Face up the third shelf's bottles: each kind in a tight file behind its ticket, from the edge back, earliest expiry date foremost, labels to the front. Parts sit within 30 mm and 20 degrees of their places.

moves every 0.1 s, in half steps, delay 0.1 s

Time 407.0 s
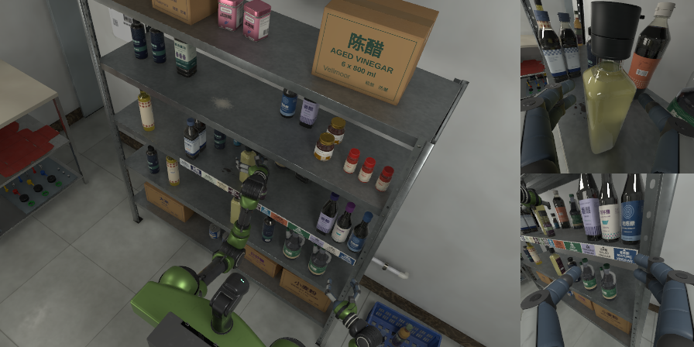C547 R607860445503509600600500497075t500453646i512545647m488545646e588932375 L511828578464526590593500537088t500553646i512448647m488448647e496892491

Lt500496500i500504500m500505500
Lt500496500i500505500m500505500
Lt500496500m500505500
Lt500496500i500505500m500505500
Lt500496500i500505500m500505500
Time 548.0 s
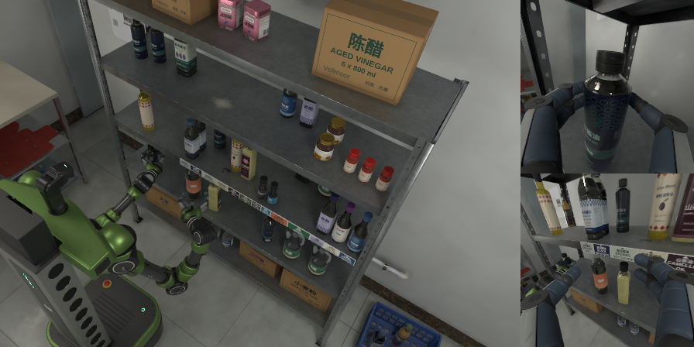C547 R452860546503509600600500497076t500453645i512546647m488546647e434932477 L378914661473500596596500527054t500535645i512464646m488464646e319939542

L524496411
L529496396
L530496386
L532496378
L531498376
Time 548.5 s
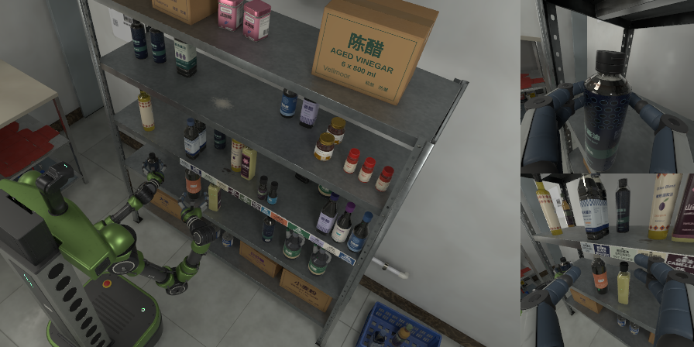C547 R452860546503509600600500497076t500453645i512546647m488546647e433932477 L383914642473500596596500527054t500535645i512464646m488464646e316941534

L524496381
L516498391
L503496415
L496496441
L492496469
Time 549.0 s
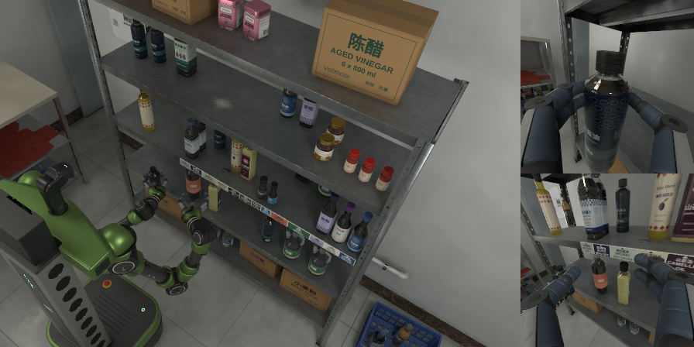C547 R452860546503509600600500497076t500453645i512546647m488546647e434932477 L388914618473500596596500527054t500535645i512464646m488465646e312943526

hold
hold
hold
hold
B500496500
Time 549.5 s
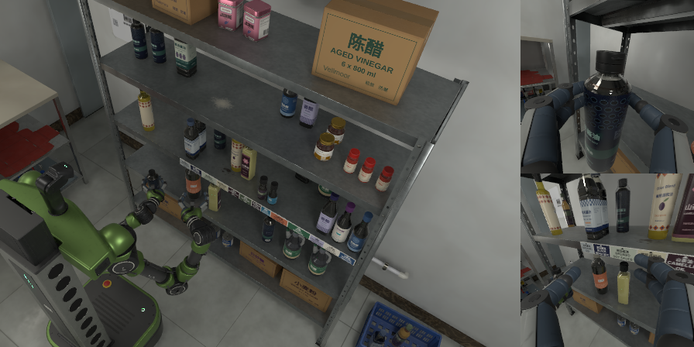C547 R452860546503509600600500497076t500453645i512546647m488546647e433932477 L388914614473500596596500527054t500535645i512464646m488464646e310943525

B500490500
B500483500
B500476500
B499469499
B499462499
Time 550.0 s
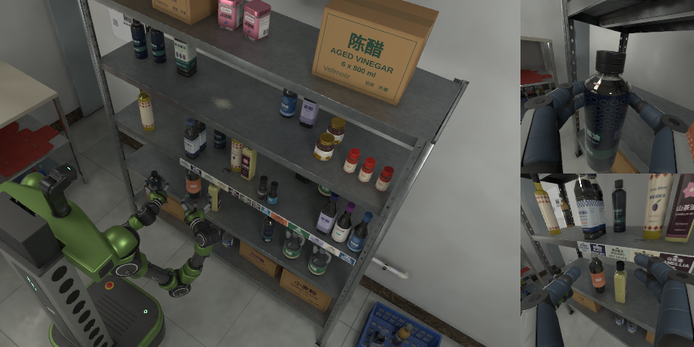C547 R458860542503509600600500497076t500453645i512546647m488546647e441932472 L394914610473500596596500527054t500535645i512464646m488464646e318943520

B499456499
B500450500
B499445500
B499440499
B499436499
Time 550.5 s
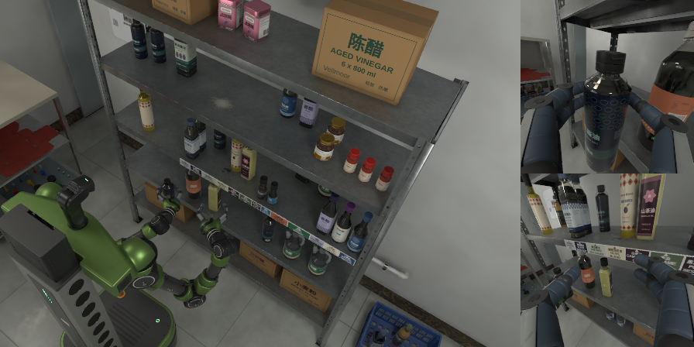C547 R477860530503509600600500497076t500453645i512546647m488546647e458932461 L412914598473500596596500527054t500535645i512464646m488464646e335943509

B499432499
B499429499
B499426499
B499424499
B499423499
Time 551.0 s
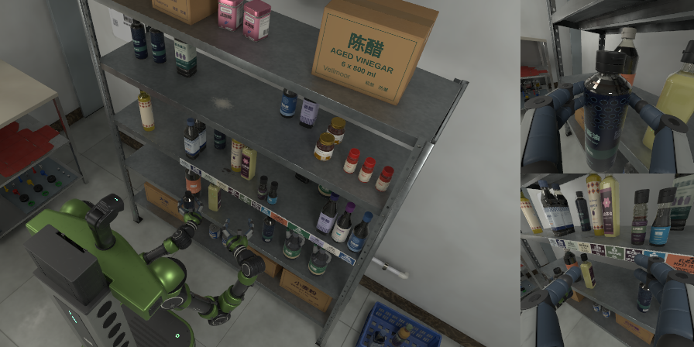C547 R506860510504509600600500496076t500453645i512546647m488546647e487932441 L442914578473500596596500527054t500535645i512464646m488464646e364943490

B499423499
B499423499
B499423499
B499425499
B499427499
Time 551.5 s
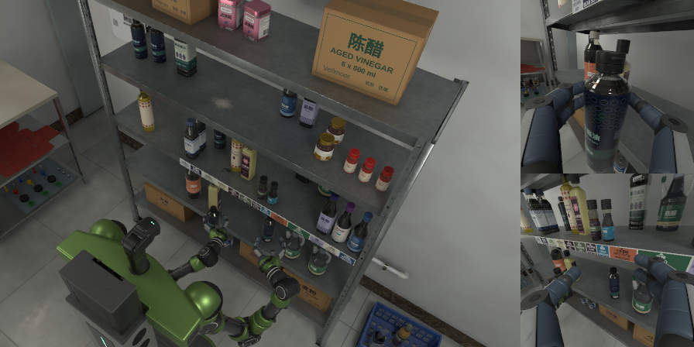C547 R540860488504509600600500496076t500453645i512546647m488546647e520932419 L476914556473500596596500527054t500535645i512464646m488464646e397943468

B499431499
B499434499
B499438499
L497498499 B499443500
B499448500
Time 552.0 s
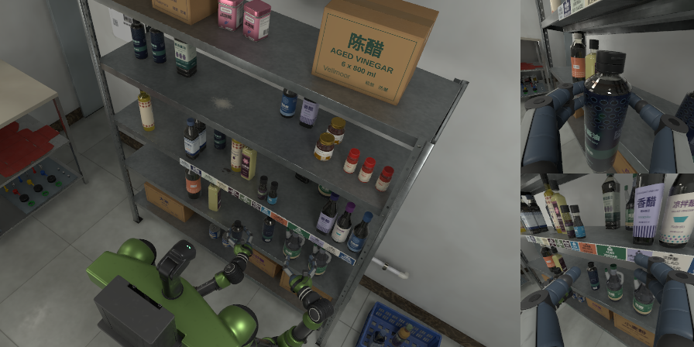C547 R569860468504509599600500496076t500453645i512546647m488546647e550932399 L505914537474500596596500526054t500535645i512464646m488464646e427943449

B499454499
B499459499
B500466500
B500473500
B500480500
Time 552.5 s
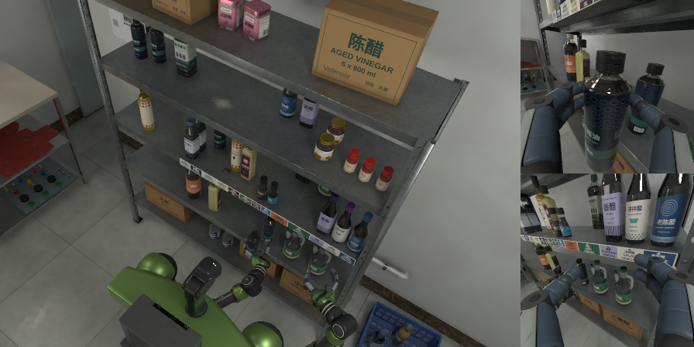C547 R588860455504509599600500496076t500453645i512546647m488546647e569932386 L525914523474500597597500526054t500535645i512464646m488464646e446943436

B500487500
hold
hold
hold
hold
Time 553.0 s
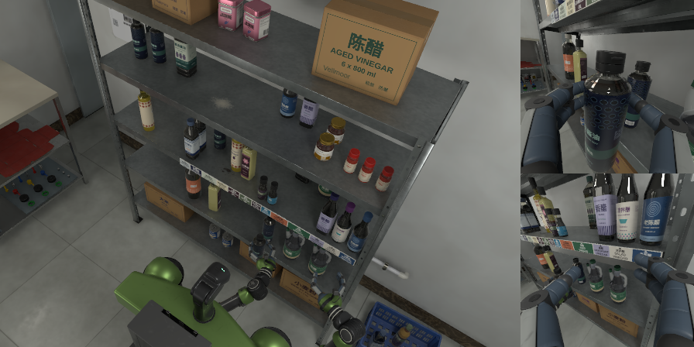C547 R593860452504509599600500496076t500453645i512546647m488546647e573932383 L529914521474500597597500526054t500535645i512464646m488464646e451943433

hold
L491484504
L477470513
L458444527
L441424538
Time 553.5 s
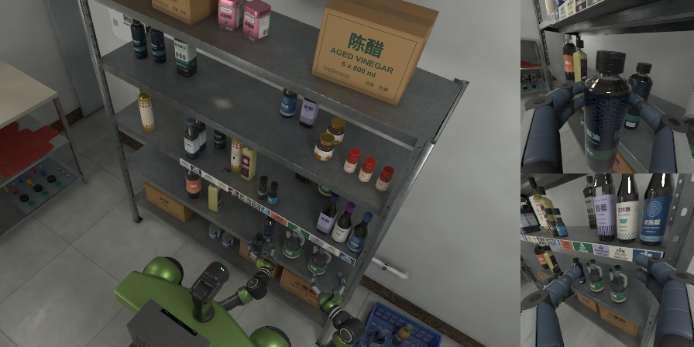C547 R593860452504509599600500496076t500453645i512546647m488546647e573932383 L528913521474500597597500526054t500535645i512464646m488464646e451943433

L429406549
L424398552
L422394553
L421392551
L420392552
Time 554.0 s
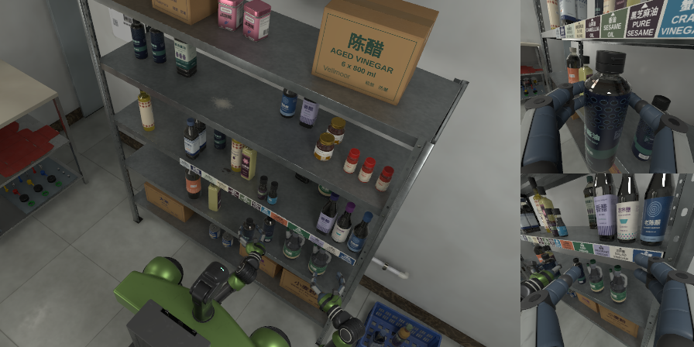C547 R593860452504509599600500496076t500453645i512546647m488546647e573932383 L515895531474500597597500526054t500535645i512464646m488465646e451943436

L420392552
L421394554
L421394551
L421392551
L421392551
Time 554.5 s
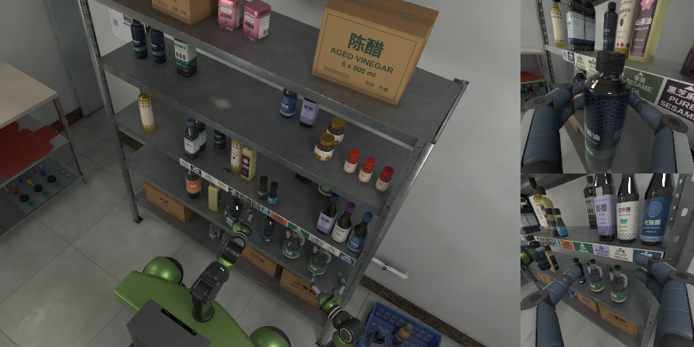C547 R593860452504509599600500496076t500453645i512546647m488546647e573932383 L498873543474500597597500526054t500535645i512464646m488464646e457940447

L422392553
L421394551
L421394551
L420394552
L420392552502498499500
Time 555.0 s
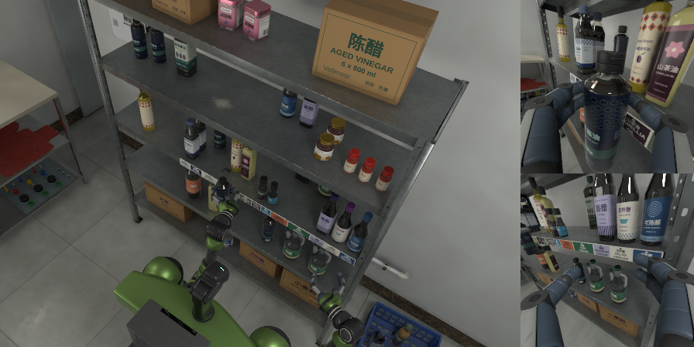C547 R593860452504509599600500496076t500453645i512546647m488546647e573932383 L482851554474500597597500526054t500535645i512464646m488464646e463931469

L422394553
L431404555
L446420559
L467446567
L486468574
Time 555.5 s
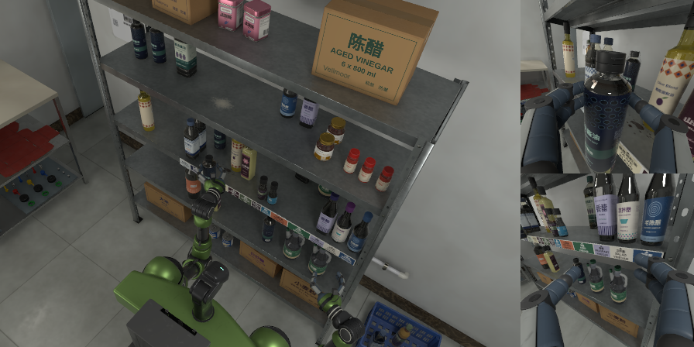C547 R593860452504509599600500496076t500453645i512546647m488546647e573932383 L466830567473500596596500527054t500535645i512464646m488464646e459915493

L501484578
L507492581
L510496582
L511496583
L513496582
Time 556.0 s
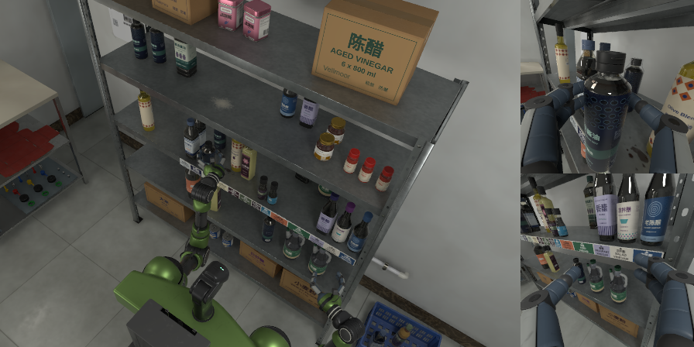C547 R593860452504509599600500496076t500453645i512546647m488546647e573932383 L466826584473500596596500527054t500535645i512464646m488464646e457908500

L513496582
L511496579
L508496578
L502496573
L496496567
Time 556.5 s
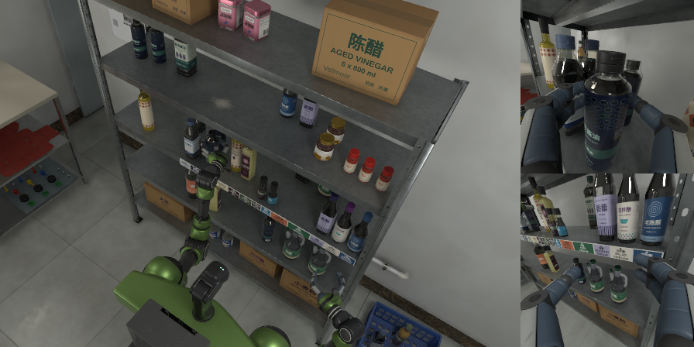C547 R593860452504509599600500496076t500453645i512546647m488546647e573932383 L468826602473500596596500527054t500535645i512464646m488464646e456902504

L489498560
L487502554
L488510544
L490516533
L491518520
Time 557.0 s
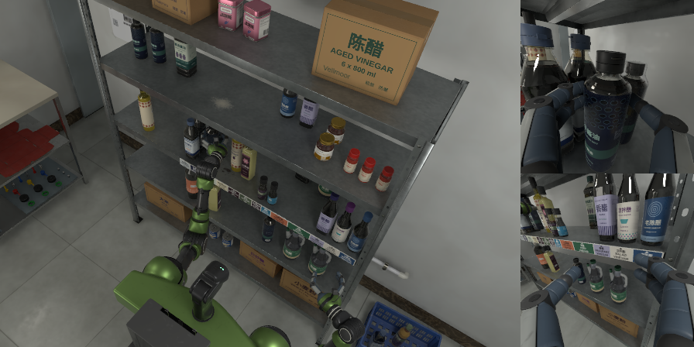C547 R593860452504509599600500496076t500453645i512546647m488546647e573932383 L467827616473500596596499527054t500535645i512464646m488464646e454897508

L495516510
L497510502
L499506498
hold
Lt500480495i500519496m500519496
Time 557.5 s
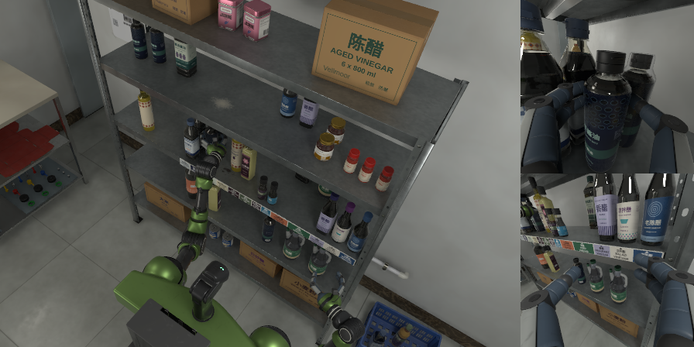C547 R593860452504509599600500496076t500453645i512546647m488546647e573932383 L466831619473500596596499527054t500535645i512464646m488465646e453898507

Lt500493499i500507499m500507499
Lt500501500i500499500m500499500
Lt500502500i500498500m500498500
Lt500502500i500496500m500496500
L499500498t500503500i500496500m500496500
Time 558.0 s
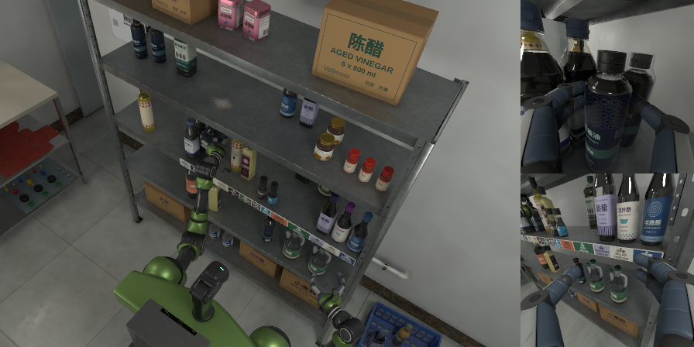C547 R593860452504509599600500496076t500453645i512546647m488546647e573932383 L466831619473500596596499527058t500538645i512463646m488463646e453898507

Lt500507500i500494500m500494500
Lt500507500
Lt500504500
hold
hold
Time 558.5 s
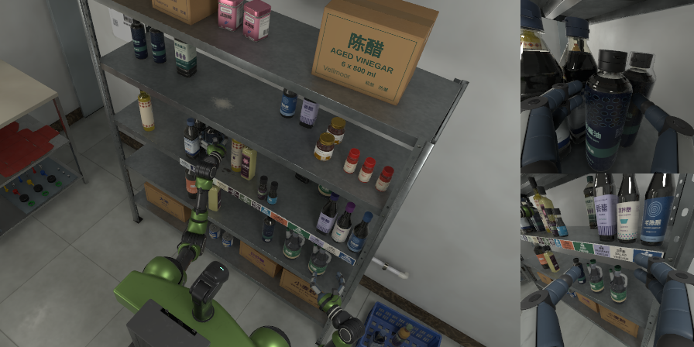C547 R593860452504509599600500496076t500453645i512546647m488546647e573932383 L466831619473500596596499527071t500545645i512457646m488457646e453899507

hold
L501498487
L505498475
L511498455
L515498438
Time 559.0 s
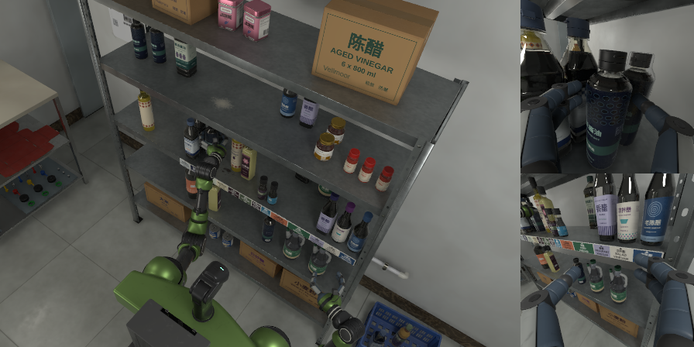C547 R593860452504509599600500496076t500453645i512546647m488546647e573932383 L466831618473500596596499527071t500545645i512457646m488457646e453899507

L513498425
L508496416
L501498413
L493498412
L486498413498500501500
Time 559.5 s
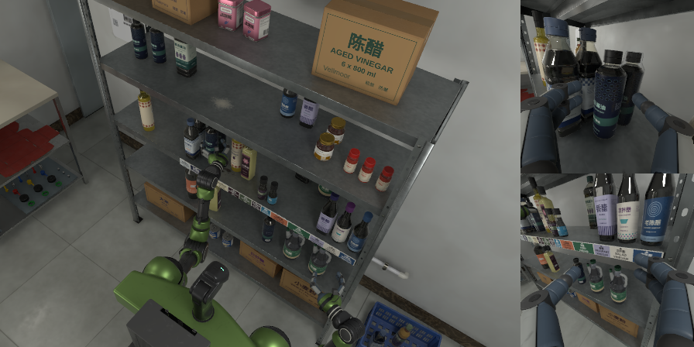C547 R593860452504509599600500496076t500453645i512546647m488546647e573932383 L469831602473500596596499527071t500545645i512457646m488457646e456906502

L486498413
L486498413
L486498413
L485498412
L486500413
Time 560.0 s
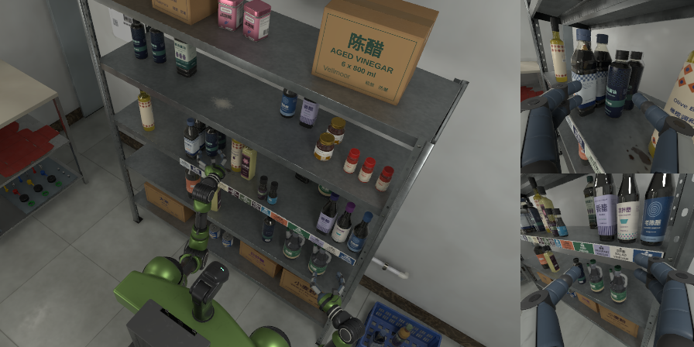C547 R593860452504509599600500496076t500453645i512546647m488546647e573932383 L466831584474500596596500526071t500545645i512457646m488457646e456912497

L495510415
L508524421497502499500
L530548428497504499500
L549570437494506499500t500504500i500496500m500496500
L564588444493508497500t500505500i500494500m500494500
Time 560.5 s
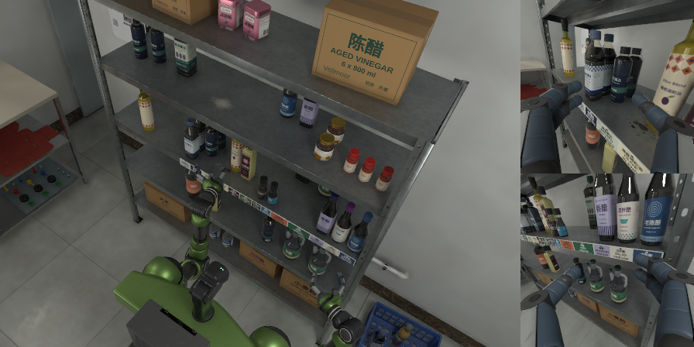C547 R593860452504509599600500496076t500453645i512546647m488546647e573932383 L466835567475501597597500525071t500545645i512457646m488457646e457918490

L573596448492510498500i500495500m500495500
L576600448492510498500
L578602447492510498500
L576604448492510498500
L576604448492510498500
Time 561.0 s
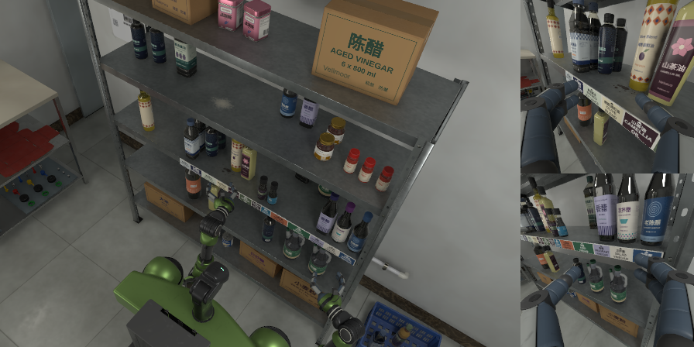C547 R593860452504509599600500496076t500453645i512546647m488546647e573932383 L482855555481506598598500519081t500550645i512451646m488452646e460932469

L576602448493510500500
L576602448493512500500
L576602448493512500500
L577604450492512498500
R497498499 L577604450492510498500
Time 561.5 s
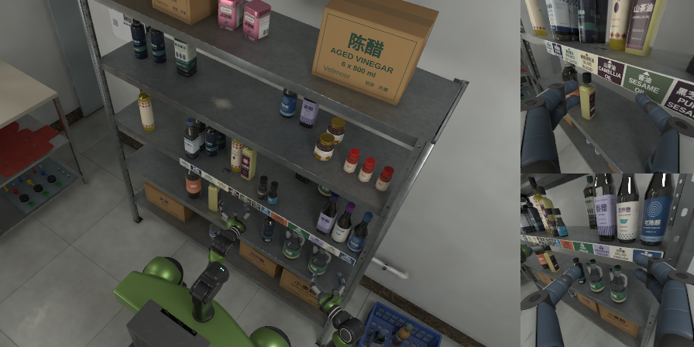C547 R593860452504509599600500496076t500453645i512546647m488546647e573932383 L499878544489512599599501511081t500550645i512451646m488452646e455940448

L576604448492510498500
L576604448493510500500
L576602448493512500500
L577602450493512500500
L577602450492512498500
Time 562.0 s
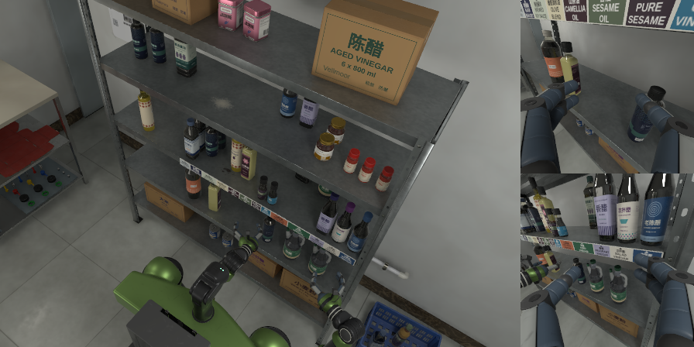C547 R593860452504509599600500496076t500453645i512546647m488546647e573932383 L516900533496517598600501504081t500550645i512451646m488452646e447943436

L577604450490510499500
L576604448490510499500
L573598455493510500500
L566588466493510500500
L551566493496508501500
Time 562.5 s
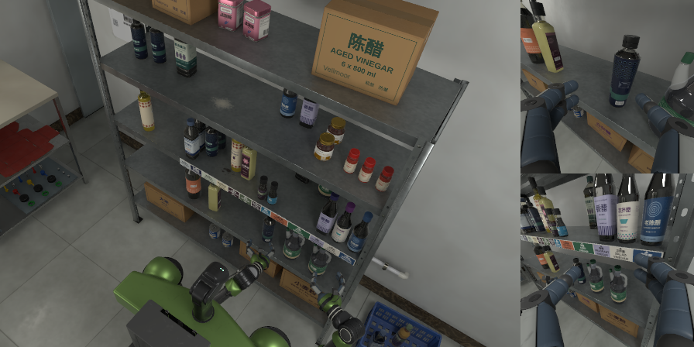C547 R593860452504509599600500496076t500453645i512546647m488546647e573932383 L534924522504524597600500496081t500550645i512451646m488452646e444944431

L534542519496506501500
L519520533
L508508531
L501502521
L499498510
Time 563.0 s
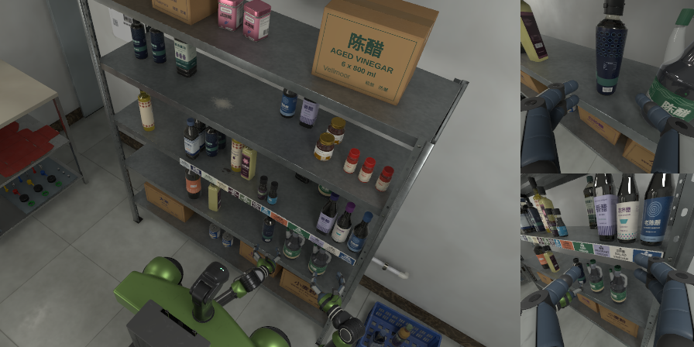C547 R593860452504509599600500496076t500453645i512546647m488546647e573932383 L541932525507526596600501493081t500550645i512451646m488452646e447944433

hold
hold
hold
L498498508
L500498519
L501498538
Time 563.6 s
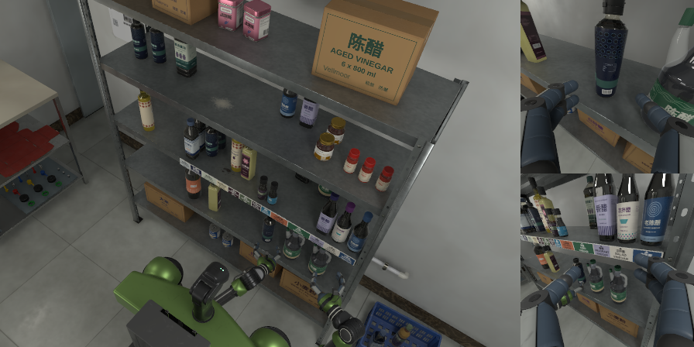C547 R593860452504509599600500496076t500453645i512546647m488546647e573932383 L541932528507526596600501493081t500550645i512451646m488452646e448943434

L502500551502498499500
L504498562
L504498564
L503498560499498498500
L502498554
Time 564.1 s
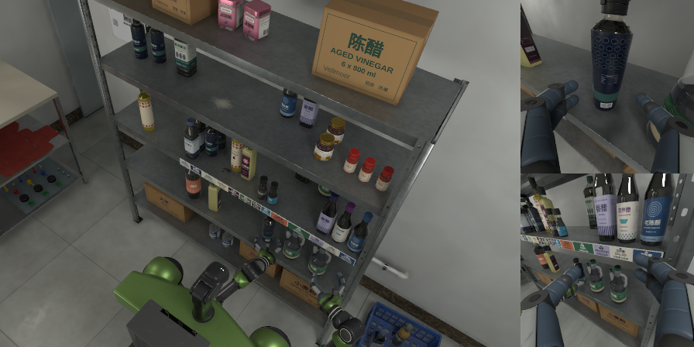C547 R593860452504509599600500496076t500453645i512546647m488546647e573932383 L542932539506525597600500494081t500550645i512451646m488452646e452942438

L501498549
L501500545
L501498542
L501498538
L500498529
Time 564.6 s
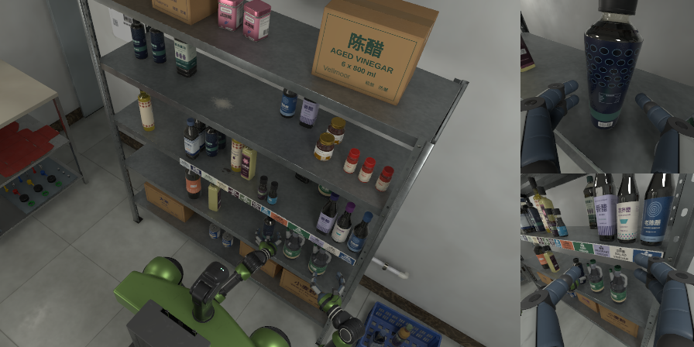C547 R593860452504509599600500496076t500453645i512546647m488546647e573932383 L542932549506526596600500494081t500550645i512451646m488452646e457941443

L499498520
hold
hold
L498500501
Lt500495500i500505500m500504500
Lt500494500m500505500
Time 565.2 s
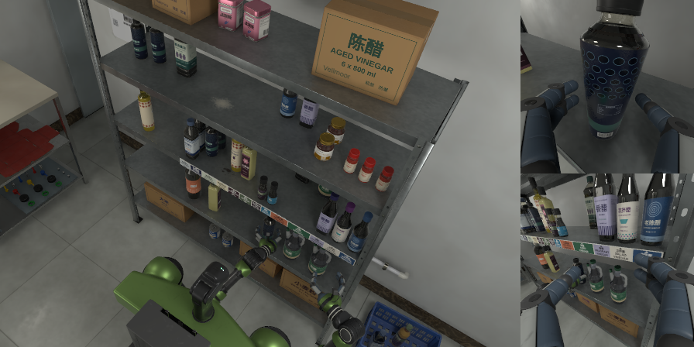C547 R593860452504509599600500496076t500453645i512546647m488546647e573932383 L543932553506526596600500494081t500550645i512451646m488452646e458940446

Li500505500m500505500
Lt500494500i500505500m500505500
Lt500494500i500505500m500505500
Li500505500m500505500
Lt500495500i500505500m500505500
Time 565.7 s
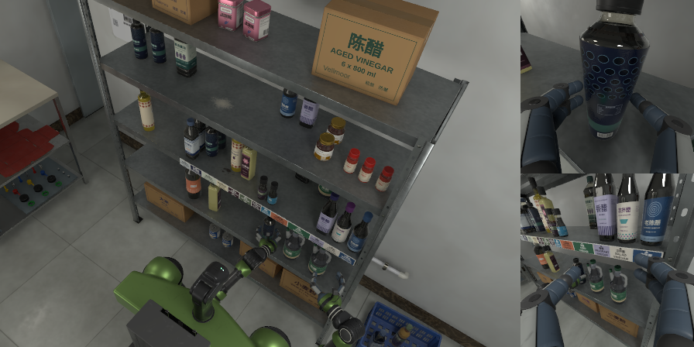C547 R593860452504509599600500496076t500453645i512546647m488546647e573932383 L543932553506526596600500494065t500541645i512459646m488459646e458940446

Lt500495500i500505500m500505500
Lt500495500i500505500m500505500
Lt500500501i500505500m500505500
Lt500495500i500503500m500503500
Lt500484497i500511498m500511498
Lt500473492i500519496m500519496
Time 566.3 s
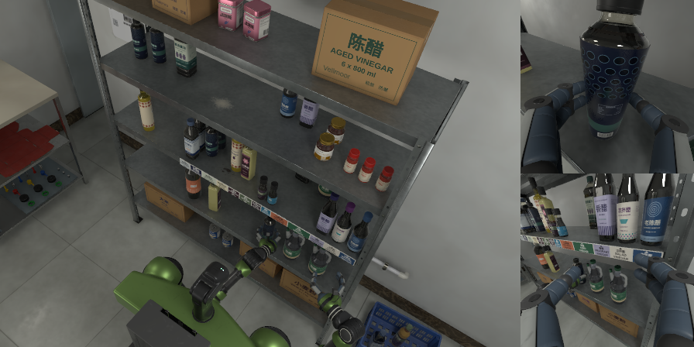C547 R593860452504509599600500496076t500453645i512546647m488546647e573932383 L543932553506526596600500494057t500538646i512464647m488464647e458940446

Lt500471491i500522495m500522495
L497496499t500471491i500523495m500523495
L497492499i500524494
L497488499
L499478498
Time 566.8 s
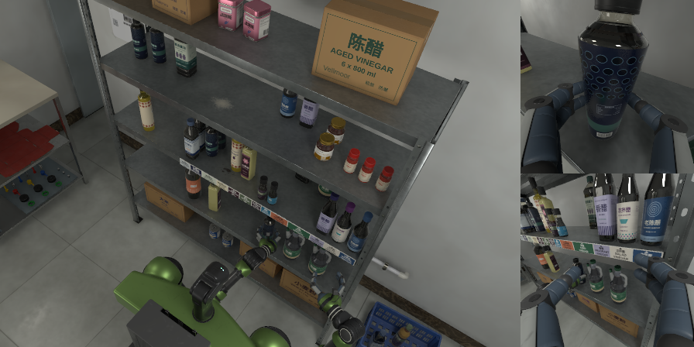C547 R593860452504509599600500496076t500453645i512546647m488546647e573932383 L543932553506526596600500494053t500535645i512464646m488464646e458940446

L499470498
L499468498
L499472498
hold
hold
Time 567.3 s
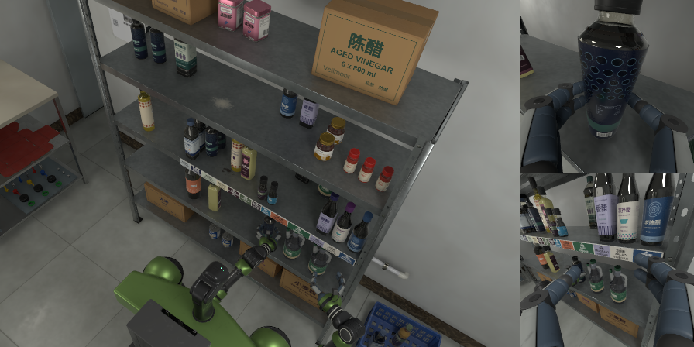C547 R593860452504509599600500496076t500453645i512546647m488546647e574932383 L543928553506526596600500494053t500535645i512464646m488464646e459940446

hold
hold
R490494499500494500500t500496500i500504500m500504500 L498496489
R481488500502488499500 L496496479
R464478504502476499500 L495496456
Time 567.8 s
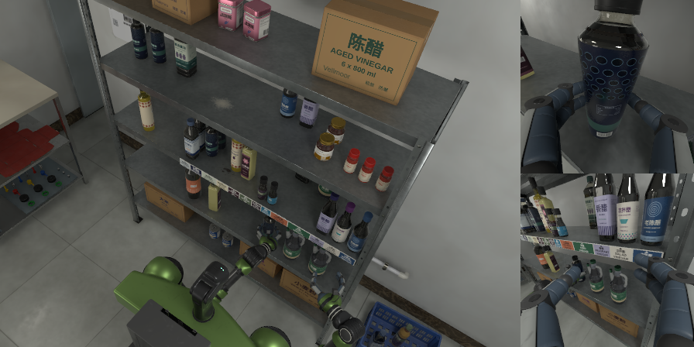C547 R593860452504509600600500496077t500452645i512546647m488547647e574932383 L543927552506526596600500494053t500535645i512464646m488464646e459940447

R451470506503468501500i500502500 L494496439
R438464507503458501500 L493496423
R433460508503454501500 L493496419
R432460509503452501500 L492496414
R433458510503452501500 L494496413
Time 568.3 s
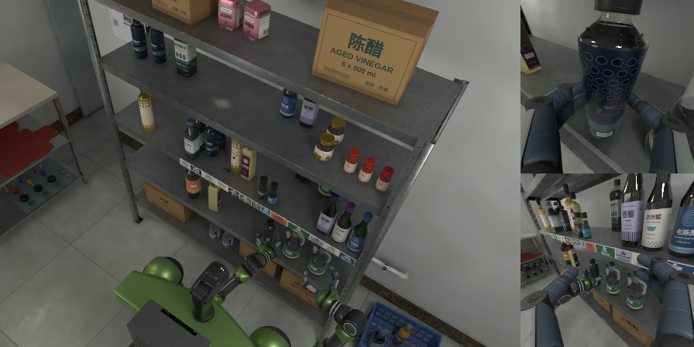C547 R582854453480507598598500520084t500449645i512550647m488550647e579928388 L542927540506526596600500494053t500535645i512464646m488464646e455942440

R430460510503452501500 L494494413
R430458510503452501500 L491494417502502499500
R430460510504452502500 L487482422502508499500
R431458511504452502500 L483470430500516500500
R429458513504454502500 L477450439500528500500
